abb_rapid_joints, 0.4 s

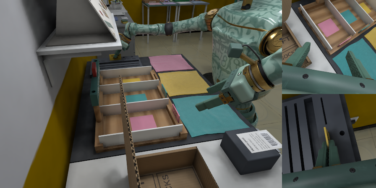R joints 76 49 -51 77 77 -79 46, 716 -402 55, 57 -3 -82, -5 -100 0, 3. L joints 54 80 -13 100 138 -93 -2, 533 404 234, 47 -52 -71, -74 -67 1, 83. Torso joints 189. Base. Camera 800 751 522, -18 -80 -57, -97 23 -1
T_ROB_R: MoveAbsJ [75.6,49.3,-51.3,76.7,76.7,-79.0,45.8], vmax, fine, tool0;
T_ROB_R: g_MoveTo 3.1;
T_ROB_L: MoveAbsJ [54.2,80.1,-13.5,100.5,138.1,-93.4,-2.3], vmax, fine, tool0;
T_ROB_L: g_MoveTo 83.2;
Set_torso [189.0];
Set_base [0.0,0.0,0.0];

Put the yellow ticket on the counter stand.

T_ROB_R: MoveAbsJ [77.4,49.5,-50.8,77.1,78.6,-81.8,46.4], vmax, fine, tool0;
T_ROB_R: g_MoveTo 0.1;
Set_base [0.0,-0.2,0.0];
